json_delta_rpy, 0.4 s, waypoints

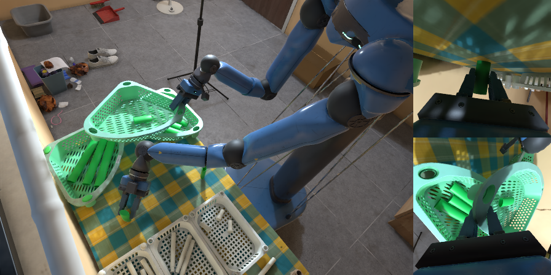R 533 -46 144, 52 38 -76, 58 50 65, 25. L 642 375 38, 16 82 -55, -98 20 0, 32. Base. Camera 457 650 922, -7 -58 -81, -99 -6 13

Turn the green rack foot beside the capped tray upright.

{"right": {"position": {"x": -0.1, "y": 0.0, "z": 0.6}, "rotation": {"roll": 0.2, "pitch": -0.4, "yaw": 0.0}, "grip": 0.00}, "left": {"position": {"x": -1.6, "y": -1.0, "z": 14.5}, "rotation": {"roll": -5.0, "pitch": -0.4, "yaw": 0.0}, "grip": 0.31}}
